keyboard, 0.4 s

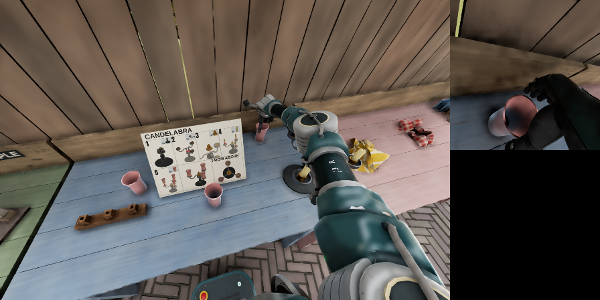R 217 553 701, 0 100 0, 44 0 90, 87, tips 15 -5 124, 21 98 126, 4 98 125, -13 98 122, -27 96 107. Base. Camera 662, 0 74 68, 100 0 0

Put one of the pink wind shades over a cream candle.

> a1 f21
